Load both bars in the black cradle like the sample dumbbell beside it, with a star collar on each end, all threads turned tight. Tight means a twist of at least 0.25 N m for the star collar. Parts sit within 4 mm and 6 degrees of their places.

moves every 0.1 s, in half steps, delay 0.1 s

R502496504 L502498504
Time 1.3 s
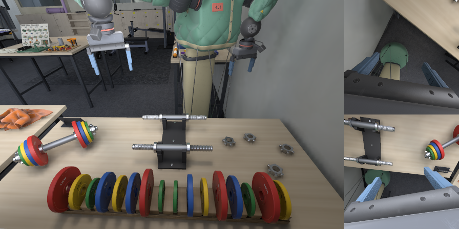C536 R445554398500600500404500471110e384474506 L590585457500600500404500471110e634411462

R502492504 L502494504
R503480503e501494487 L502482504e507494490
R503462503e501476487 L502466504e503478489
R502450504e500468489 L502454504e508468491
R502444504e501470490 L502446504e521464495
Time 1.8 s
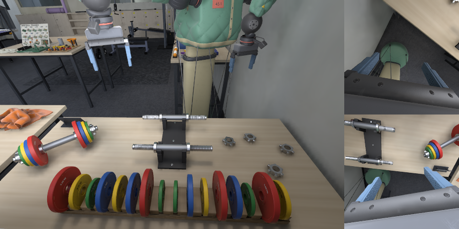C536 R445548398500600500404500471110e384468506 L590578457500600500404500471110e634405462

R502446504e500470489 L502448504e518466495
R503456503e501472487 L503460503e508474488
R501458501e501470487 L501460501e505474489
R501460501e501472487 L500460503e507472490
R500462503e500472489 L502464504e504476487
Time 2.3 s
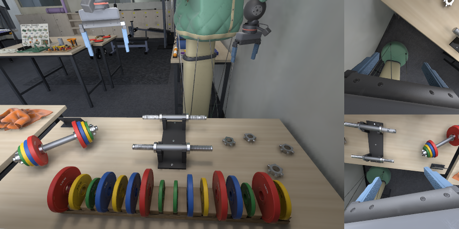C536 R445535397500600500404500471110e384456506 L590566457500600500404500471110e635393463

R502472504e501476487 L502476504e494482483
R502486504 L502490504e497498486
Le507510490
hold
hold
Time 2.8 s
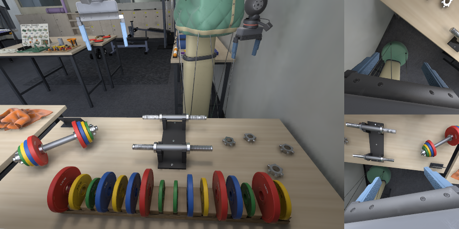C536 R445532397500600500404500471110e384452506 L590563457500600501404500471110e633389462

hold
hold
B500498500
B499494500
B498490500
B498487499
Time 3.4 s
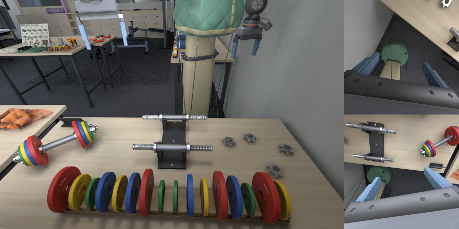C536 R443532397500600500404500471110e381452506 L589563457500600500404500471110e631389461

B497484499
B496481499
B496478499
B496475499
B495472499
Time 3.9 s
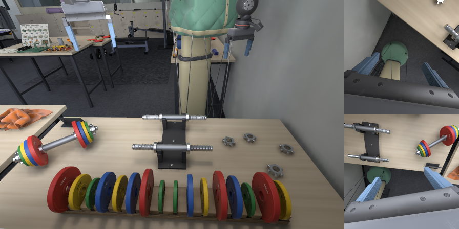C536 R430532397500600500404500472110e370451505 L576563456500600500404500472110e619389460

B495469499
B494466499
B494466499
B494464498
B493462498
